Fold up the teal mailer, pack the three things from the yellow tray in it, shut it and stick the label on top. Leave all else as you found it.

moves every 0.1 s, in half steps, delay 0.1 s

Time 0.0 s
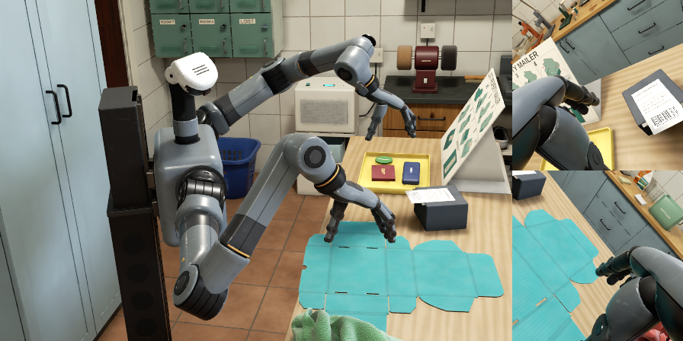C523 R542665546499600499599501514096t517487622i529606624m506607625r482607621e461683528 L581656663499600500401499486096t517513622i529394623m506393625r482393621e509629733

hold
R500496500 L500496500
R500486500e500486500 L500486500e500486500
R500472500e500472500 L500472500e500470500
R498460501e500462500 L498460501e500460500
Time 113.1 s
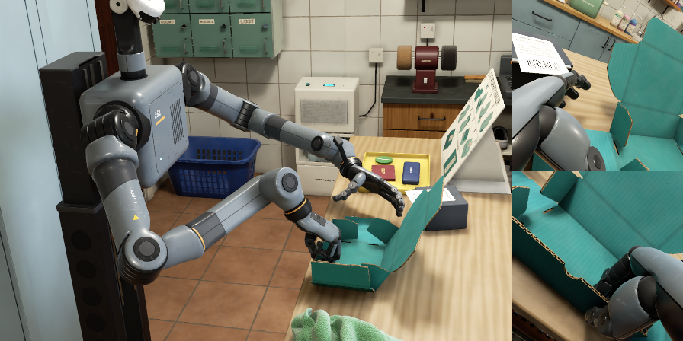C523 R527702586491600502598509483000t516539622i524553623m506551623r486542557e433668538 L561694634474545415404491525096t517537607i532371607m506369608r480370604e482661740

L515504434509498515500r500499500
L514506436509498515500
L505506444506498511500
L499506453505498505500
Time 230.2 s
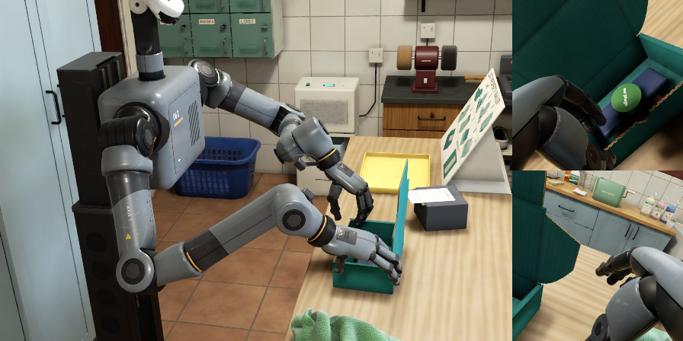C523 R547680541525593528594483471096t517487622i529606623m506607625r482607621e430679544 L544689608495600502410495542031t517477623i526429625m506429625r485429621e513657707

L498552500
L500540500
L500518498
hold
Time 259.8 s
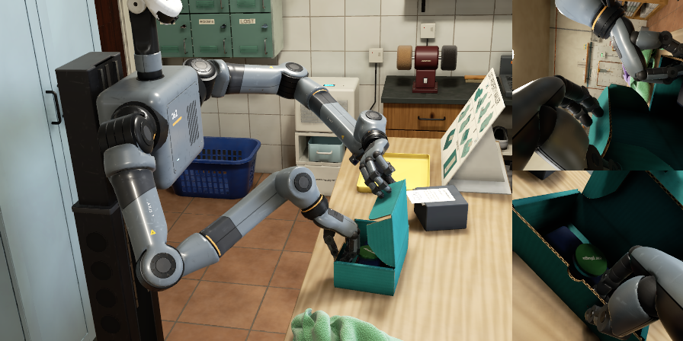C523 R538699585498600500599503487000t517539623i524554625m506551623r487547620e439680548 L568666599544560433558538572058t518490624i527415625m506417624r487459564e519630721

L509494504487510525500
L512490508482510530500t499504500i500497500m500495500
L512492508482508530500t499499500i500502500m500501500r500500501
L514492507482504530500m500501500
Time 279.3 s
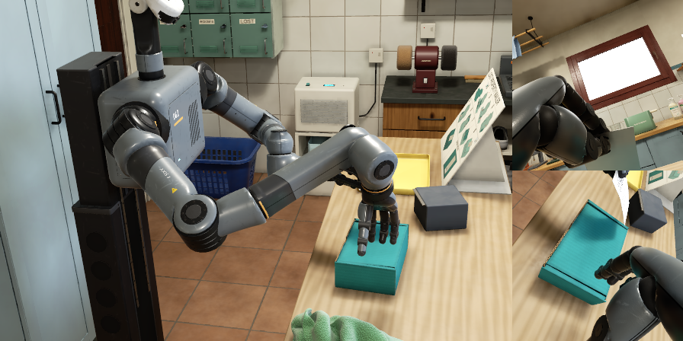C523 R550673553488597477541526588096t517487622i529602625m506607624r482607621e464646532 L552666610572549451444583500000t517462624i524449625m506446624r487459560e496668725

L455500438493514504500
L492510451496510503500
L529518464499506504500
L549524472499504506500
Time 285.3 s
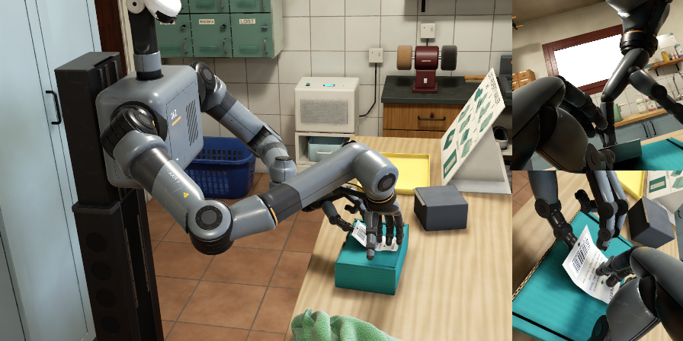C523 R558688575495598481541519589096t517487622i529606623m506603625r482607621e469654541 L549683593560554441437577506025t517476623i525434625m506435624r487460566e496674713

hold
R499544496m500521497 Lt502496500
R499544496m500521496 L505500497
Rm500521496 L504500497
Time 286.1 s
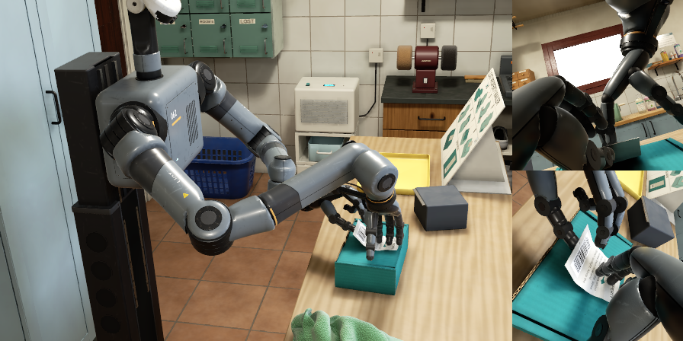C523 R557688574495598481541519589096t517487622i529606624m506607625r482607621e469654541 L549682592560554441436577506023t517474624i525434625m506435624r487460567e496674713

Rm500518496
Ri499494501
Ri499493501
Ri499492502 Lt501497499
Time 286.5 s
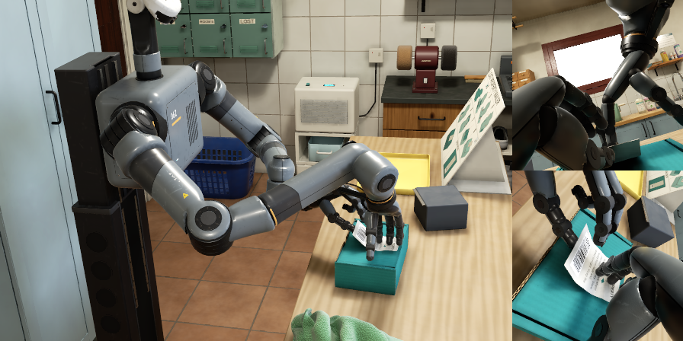C523 R557688574495598482541519589096t517487622i529606623m506608624r482607621e469654540 L548682593560554440436577506023t517474624i525434625m506435624r487460567e496674713

Ri499490503m500517496
Ri499490503 L504502499
Ri499488503 L502502500t501497499
Ri499488503 L500502502
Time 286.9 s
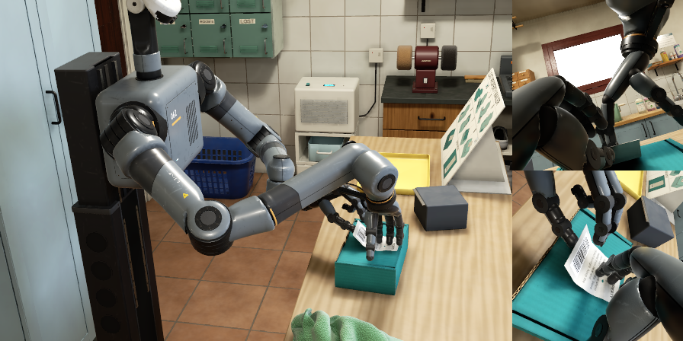C523 R557688574495598482541519589096t517487622i529604624m506608624r482607621e469654540 L548682593560554441436577506023t517474624i525434625m506435624r487460567e496674714

Ri499488503 L500502502
Ri499488503 L500500502
Ri500499500m500515497 L500502502t500499500
Ri501508498m500513498
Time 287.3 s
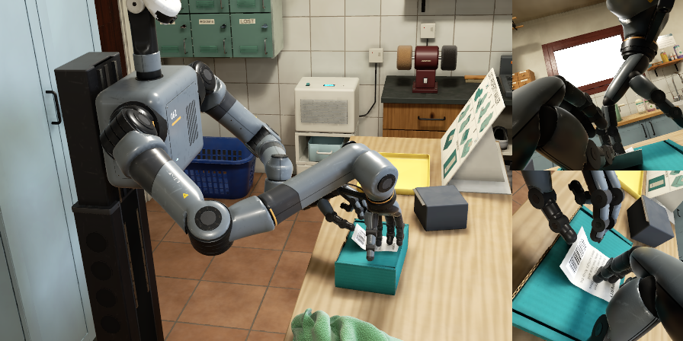C523 R557688574495598481541519589096t517487622i528593627m506610623r482607621e469654540 L546681593560554440437577506020t518471623i525434625m506435624r487460567e496674714

R500544502i501511497 Lt499501501
Ri501511497m500512499
Rm500511499
hold
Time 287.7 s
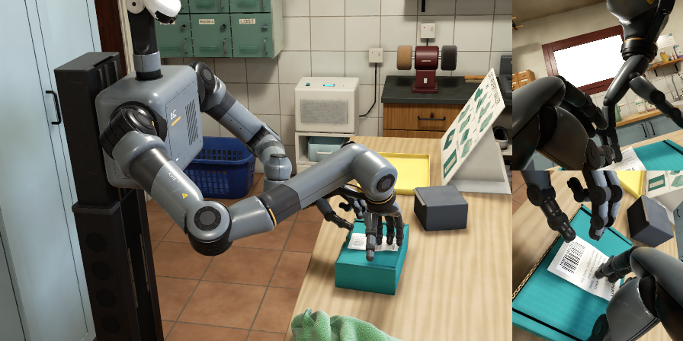C523 R557688574495598481541519589096t517487622i529603624m506610623r482607621e469654540 L546681593560554440436577506021t517472624i525434625m506435624r487460567e496674714

Ri500501500m500510499
Rm500510500
Rm500509500 L512508500
L516510499
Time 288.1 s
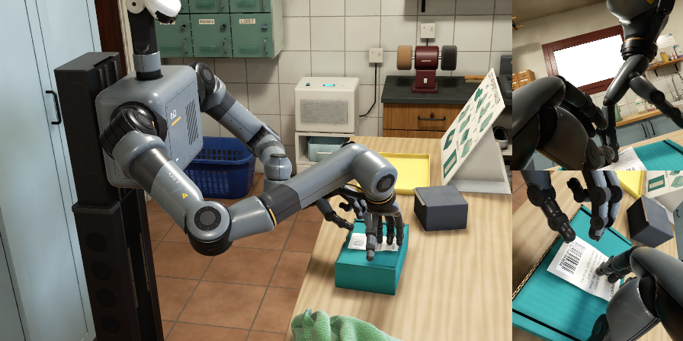C523 R557688574496598481541519589096t517487622i529607623m506610624r482607621e469654540 L546681593560554440436577506021t517472624i525434625m506435624r487460567e496674714

Rm500509500 L516510499
Rm500509500
Rm500509500
hold
Rm500508500
L502502508
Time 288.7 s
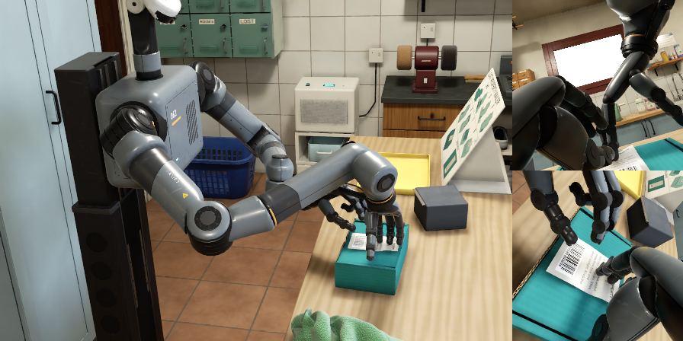C523 R558688574496598481541519589096t517487622i529606623m506609624r482607621e469654540 L547682593560554440436577506021t517472624i525434625m506435624r487460567e496674714

L487492527
Rm500508500 L476484545
Rm500507500 L476482556
R498540498 L487484566t500503500i500496500m500496500
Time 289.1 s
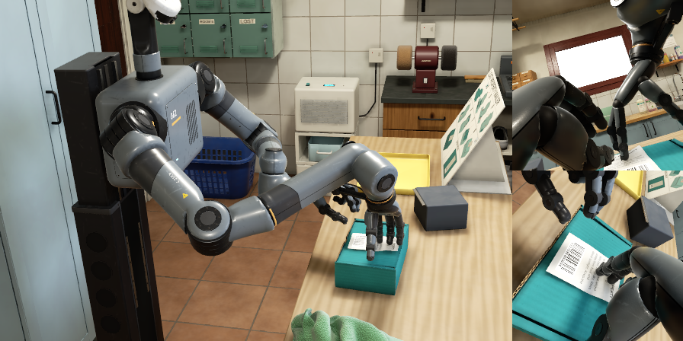C523 R558688574496598481541519589096t517487622i529606623m506609624r482607621e469654540 L542679601559554440436577506021t517472624i525434625m506435624r487460567e494673720

R500528498485498519500 L505486576t500509500i501491500m500490500
R500514498484498522500m500506501 L519488584t500514500i501486500m500485500
R500504500484500520500 L526488589t500517500i502483500m500483500
R494496501485500515500m500503501 L524488591t500518500i502482500m500482500
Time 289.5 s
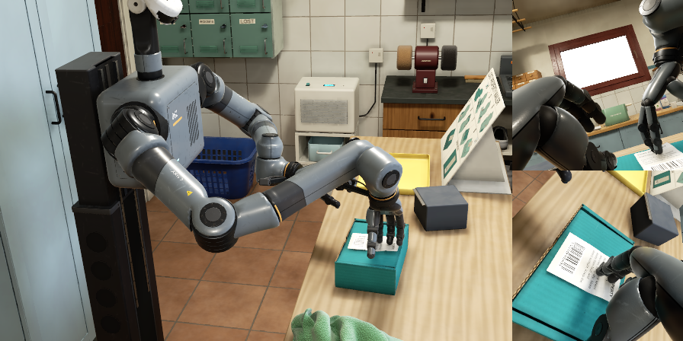C523 R558686574490597478540524589096t517487622i529606623m506611625r482607621e471653541 L543675618559554440436577506042t517482624i526424625m506423625r487460567e490665736

R486494503488498513500 L522486591t500517500i501484500m500484500
R476494505492498510500m500501500 L519486588
R465496509m500498500 L519486588
R464500511m500495499 L517488574
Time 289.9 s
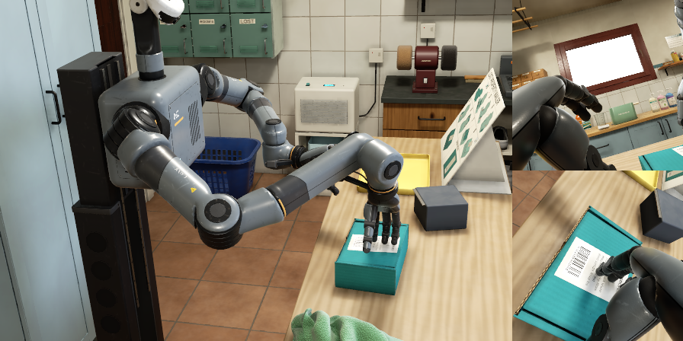C523 R554685575484595472537532587096t517487622i529606623m506614625r482607621e473651541 L547672638559554440436576506079t517501624i528406625m506406625r487460567e484649753

R471508508m500494499 L507494537
R480516504
R490522502 L502502500
R494522499
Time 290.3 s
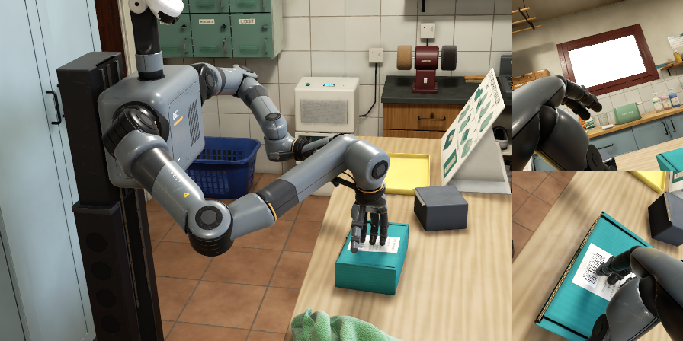C523 R549686576485595472538532587096t517487622i529606623m506607624r482607621e468653539 L549671645559554440436576506080t517502624i528405625m506405625r487460567e480639758

R496520499
Rm500501501 L502502500
Rm500501502
R498514498m500502502
R496502499
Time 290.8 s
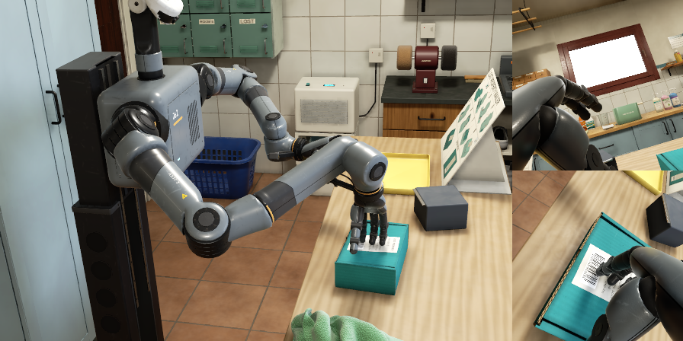C523 R548686577486595473538530587096t517487622i529606623m506606624r482607621e467654539 L549671646559554441436576506080t517502624i528405625m506405625r487460567e480639758

R492494502m500503501
R487490505
R477488509
R469494510m500499499
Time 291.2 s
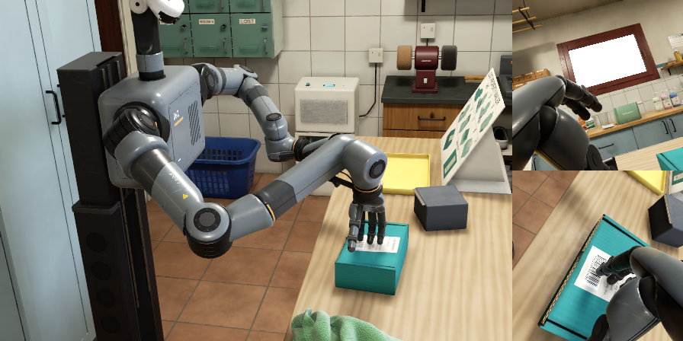C523 R547685577484595472538532587096t517487622i529606623m506608625r482607621e467654538 L549671645559554441436576506080t517502624i528405625m506405625r487460567e480639758

R469504510
R477512507
R484518503
R492520502
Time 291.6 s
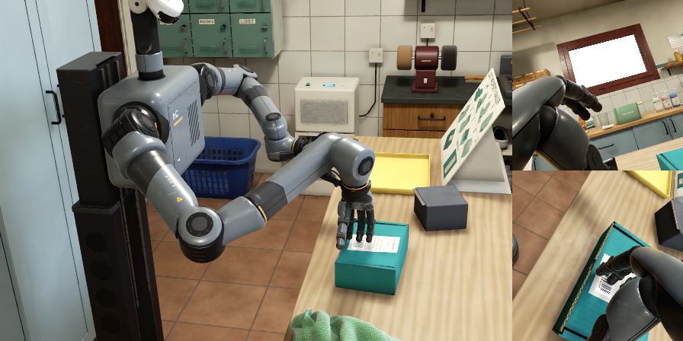C523 R541685579484594471537533587096t517487622i529606623m506607624r482607621e463656536 L549671645559554441436576506080t517502624i528405625m506405625r487460567e480639758

R496518501
R496518499
Rm500502501
Rm500503501
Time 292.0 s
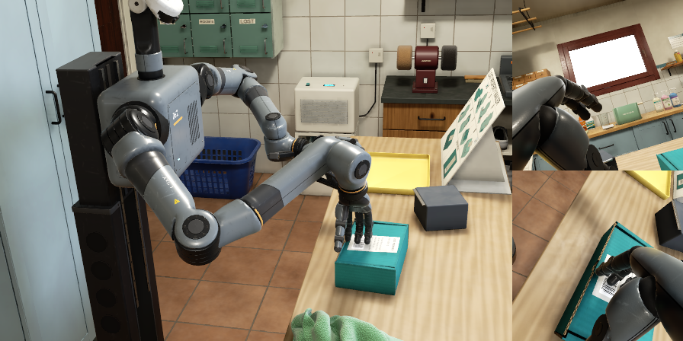C523 R540687580486595473538531587096t517487622i529606623m506605624r482607621e462657536 L549671646559554441436576506080t517502624i528405625m506405625r487460567e480639758

hold
Rm500504501
hold
Rm500505501
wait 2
R498496500m500506500
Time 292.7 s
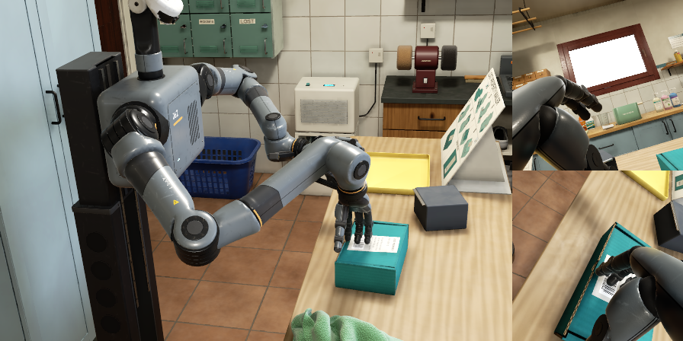C523 R540687579486595473539530587096t517487622i529606623m506605625r482607621e461657536 L549671645559554441436576506080t517502624i528405625m506405625r487460567e480639758

R500474500
R502458489497502505500
R500454471500504502500m500498500
R497456445502508498500m500496500
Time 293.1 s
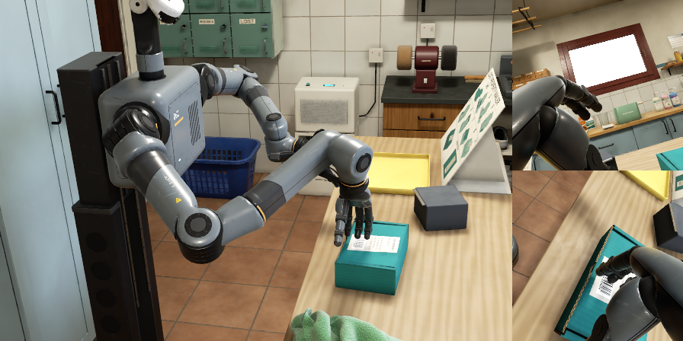C523 R540682578484595472538532587096t517487622i529606623m506611625r482607621e463655536 L549671645559554441436576506080t517502624i528405625m506405625r487460567e480639758

R497460421504512497500
R496464409505514497500
R498464407505514497500
R496462407503514495500
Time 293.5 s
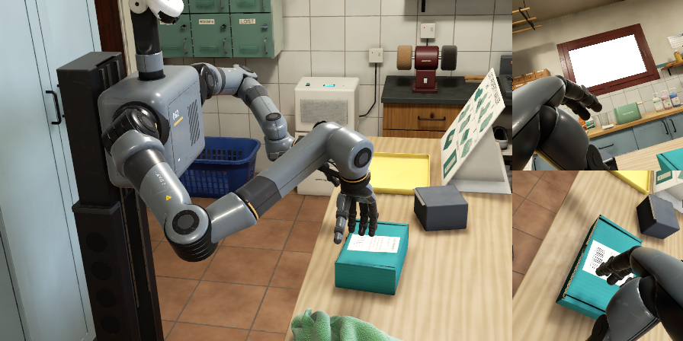C523 R540673563484596476546529584096t517487622i529606623m506607625r482607621e459651530 L549671645559554441436576506080t517502624i528405625m506405625r487460567e480639758

R495466415503512495500
R498478447
R499492484500502500500
hold
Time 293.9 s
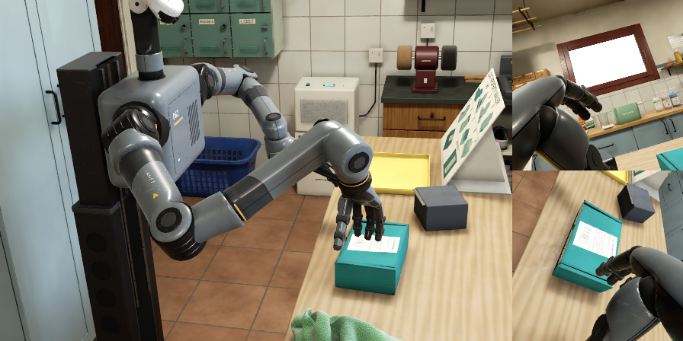C523 R539666547485597481553525581096t517487622i529606623m506607625r482607621e454647526 L549671645559554441436576506080t517502624i528405625m506405625r487460567e480639758

hold
hold
hold
hold
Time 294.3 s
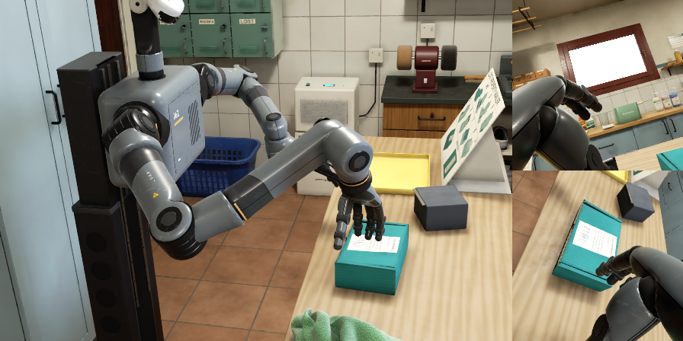C523 R539666547484597480553525581096t517487622i529606623m506607625r482607621e454647526 L549671645559554441436576506080t517502624i528405625m506405625r487460567e480639758

hold
hold
R500500500
hold
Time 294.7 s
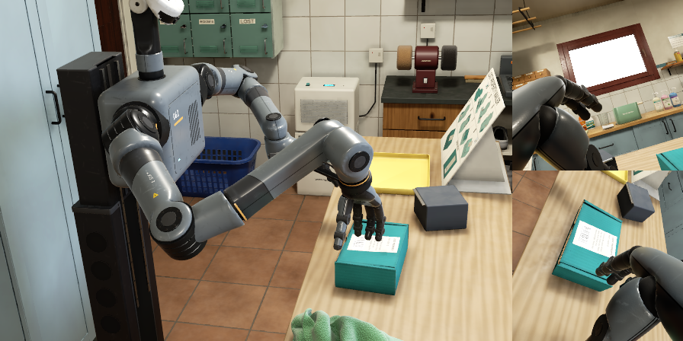C523 R539666547484597480553525581096t517487622i529606623m506607625r482607621e454647526 L549671645559554441436576506080t517502624i528405625m506405625r487460567e480639758

hold
hold
hold
hold
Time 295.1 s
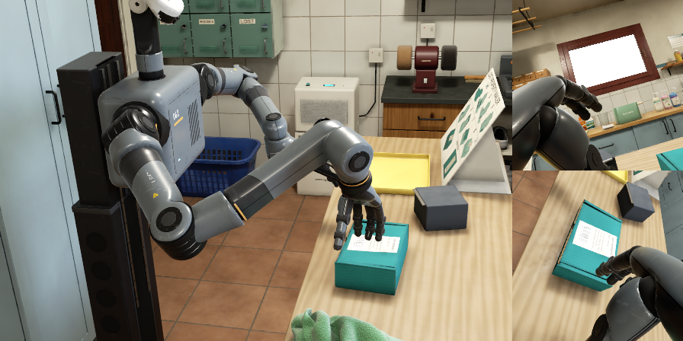C523 R539666546484597480553525581096t517487622i529606623m506607625r482607621e454647526 L549671645559554441436576506080t517502624i528405625m506405625r487460567e480639758

hold
hold
hold
hold
hold
hold
hold
hold
hold
hold
hold
hold
hold
hold
hold
hold
hold
hold
hold
hold
hold
R500500500
hold
hold
hold
R500500500
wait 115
done
